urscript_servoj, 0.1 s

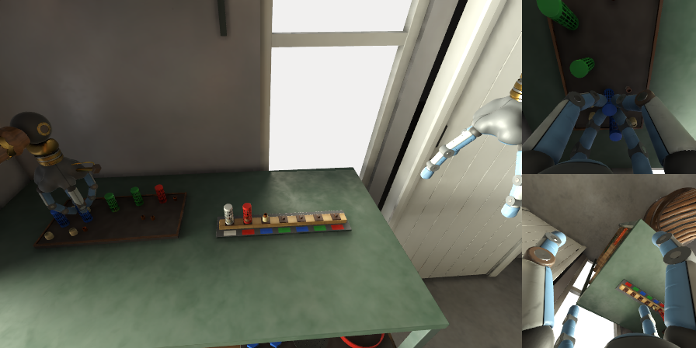R joints 70 104 -75 100 107 -101 -56, 628 -439 313, 0 0 -100, 0 100 0, 195, tips 0 -110 179, 109 0 179, 0 109 179, -109 0 179. L joints 75 85 -86 81 85 -93 61, 653 660 82, 0 -1 -100, -58 -82 1, 20, tips 0 20 178, 19 -1 178, -1 -20 178, -21 1 178. Torso joints 258. Base. Camera 122 10 666, 79 8 -61, 10 -99 0
servoj([1.2179, 1.8159, -1.3148, 1.7494, 1.8622, -1.7694, -0.9780]) # right
rq_move(0) # right
set_thumb([0.000, -0.110, 0.179]) # right
set_index([0.109, 0.000, 0.179]) # right
set_middle([0.000, 0.109, 0.179]) # right
set_ring([-0.109, 0.000, 0.179]) # right
servoj([1.3132, 1.4797, -1.4984, 1.4183, 1.4774, -1.6213, 1.0560]) # left
rq_move(229) # left
set_thumb([0.000, 0.020, 0.178]) # left
set_index([0.019, -0.001, 0.178]) # left
set_middle([-0.001, -0.020, 0.178]) # left
set_ring([-0.021, 0.001, 0.178]) # left
set_torso([0.258])
set_base([0.000, 0.000, 0.0000])

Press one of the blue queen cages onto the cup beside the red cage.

servoj([1.3133, 1.4874, -1.4878, 1.4272, 1.4838, -1.6334, 1.0645]) # left
rq_move(248) # left
set_thumb([0.000, 0.002, 0.167]) # left
set_index([-0.007, 0.001, 0.161]) # left
set_middle([0.001, 0.006, 0.162]) # left
set_ring([0.006, 0.000, 0.161]) # left
set_base([0.000, 0.000, -0.0004])
